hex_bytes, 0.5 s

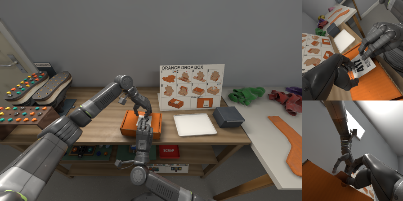R -39 504 354, 10 24 97, 1 -97 24, 19, tips 15 27 125, 23 61 125, 6 62 125, -10 42 59, -22 41 53. L -54 520 428, -14 99 -2, -99 -14 6, 30, tips 15 -24 124, 21 -68 125, 5 -69 125, -12 -70 122, -27 -72 109. Base. Head 0 42. Camera 1408, 0 69 73, 100 0 0

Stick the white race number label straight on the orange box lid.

8037AF68580B7F57FEEA08028187F18008008008008008008027F783C8057EF83D8058017FD8008008009D3800800800800800800800800800800800800800800800800800800800800
